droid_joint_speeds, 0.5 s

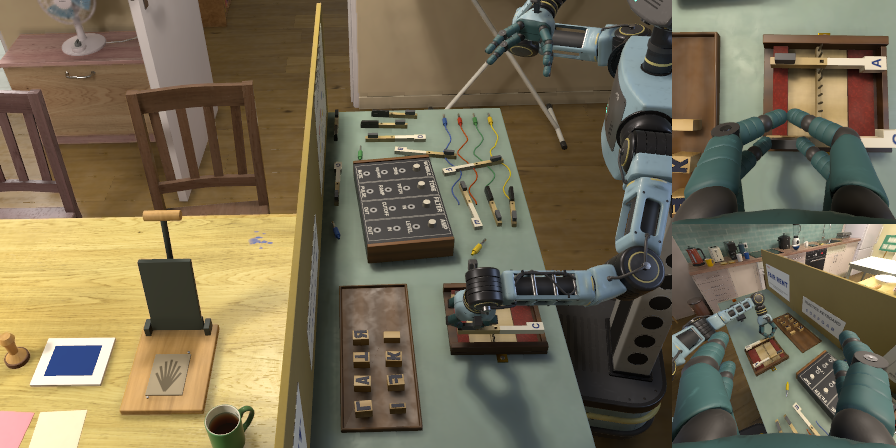R joints 80 18 -37 123 77 -77 118, 361 88 483, 30 87 -39, 94 -33 -4, 112, tips 19 -66 131, 19 66 131, -19 66 131, -19 -66 131. L joints 1 65 14 77 89 -100 -2, 403 510 89, 9 -44 -89, -98 -20 0, 0, tips 19 10 127, 19 -5 125, -19 -21 130, -19 21 130. Torso joints 678. Base. Camera 417 1523 1264, 19 -72 -67, -97 -22 -4

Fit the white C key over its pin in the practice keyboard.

[0.00, 0.00, 0.00, 0.00, 0.00, 0.00, 0.00, 0.00, 0.000, 0.000, 0.000, 0.000, 0.000, 0.000, 0.000, 0.000, 0.000, 0.000, 0.000, 0.000, 0.12, -0.02, -0.16, -0.09, -0.04, -0.01, -0.01, 1.00, 0.000, 0.000, 0.000, 0.000, 0.000, 0.000, 0.000, 0.000, 0.000, 0.000, 0.000, 0.000, 0.000, 0.000, 0.000, 0.000]
